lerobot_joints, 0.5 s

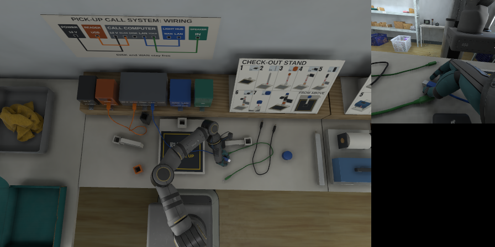R joints -34 91 -75 82 39 93 167, 380 -181 12, -18 -62 -77, -96 28 0, 14, tips 13 21 104, 13 58 105, 5 36 62. Torso joints 521. Base. Camera 272 22 1314, 22 0 -98, 1 -100 0
{"j1.pos": -33.6, "j2.pos": 90.9, "j3.pos": -74.5, "j4.pos": 82.4, "j5.pos": 39.5, "j6.pos": 93.4, "j7.pos": 166.9, "grip.pos": 17, "thumb_x.pos": 13.2, "thumb_y.pos": 20.9, "thumb_z.pos": 104.2, "index_x.pos": 13.0, "index_y.pos": 57.7, "index_z.pos": 105.5, "middle_x.pos": 5.4, "middle_y.pos": 36.3, "middle_z.pos": 62.0, "t1.pos": 520.8, "forward.pos": 0.0, "left.pos": 0.0, "turn_left.pos": 0.0}

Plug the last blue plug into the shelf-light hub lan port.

{"j1.pos": -33.0, "j2.pos": 90.4, "j3.pos": -74.4, "j4.pos": 80.8, "j5.pos": 39.7, "j6.pos": 94.5, "j7.pos": 167.1, "grip.pos": 17, "thumb_x.pos": 13.1, "thumb_y.pos": 20.2, "thumb_z.pos": 104.2, "index_x.pos": 13.4, "index_y.pos": 57.8, "index_z.pos": 104.7, "middle_x.pos": 5.4, "middle_y.pos": 36.4, "middle_z.pos": 62.2, "t1.pos": 520.8, "forward.pos": 0.0, "left.pos": 0.0, "turn_left.pos": 0.0}
